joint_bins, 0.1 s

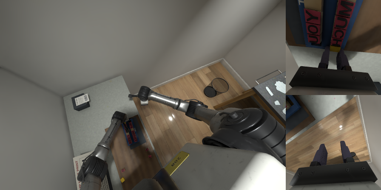R joints 8 23 -31 95 24 -90 156, 399 -209 154, 0 0 -100, 82 -58 0, 40. L joints 30 5 -75 56 34 -65 37, 405 11 42, 0 1 -100, 33 94 1, 23. Torso joints 723. Base. Head -40 69. Camera 203 -36 966, 28 -23 -93, -64 -77 0

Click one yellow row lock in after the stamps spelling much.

128 128 128 128 128 128 128 108 128 127 128 125 128 130 127 0 128 128 128 128 128 128
